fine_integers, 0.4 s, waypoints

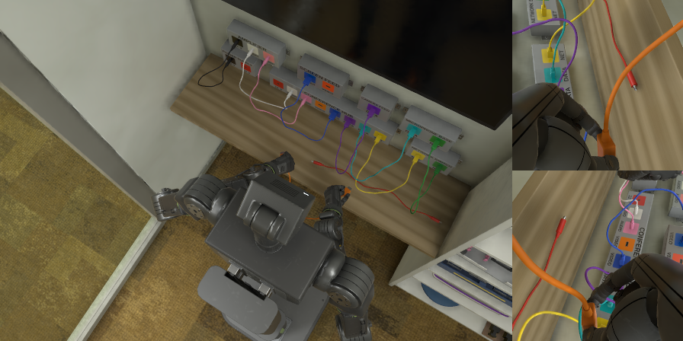R 372 -73 997, 70 -39 -60, 49 87 1, 5, tips 8 27 104, 18 52 106, 6 38 52, -9 36 47, -18 35 42. L 383 168 970, 58 41 -71, -58 82 1, 8, tips 13 -25 105, 13 -54 106, 6 -38 53, -8 -36 47, -18 -35 42. Base. Camera -109 -155 2504, 25 24 -94, 53 -85 -7
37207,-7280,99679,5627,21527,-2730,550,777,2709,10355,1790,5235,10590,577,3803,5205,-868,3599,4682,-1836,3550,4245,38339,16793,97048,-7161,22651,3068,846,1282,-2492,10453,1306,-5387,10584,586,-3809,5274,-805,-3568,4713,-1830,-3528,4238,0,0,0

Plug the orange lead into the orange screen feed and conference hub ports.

40281,2896,103679,2894,22013,-1355,0,1877,4709,9655,1656,3176,9764,571,3712,5297,-805,3453,4736,-1801,3550,4235,44169,16899,98048,-4453,23542,1891,0,1472,-4093,9949,1581,-3779,10077,583,-3818,5279,-817,-3510,4780,-1775,-3456,4296,-2,2,0
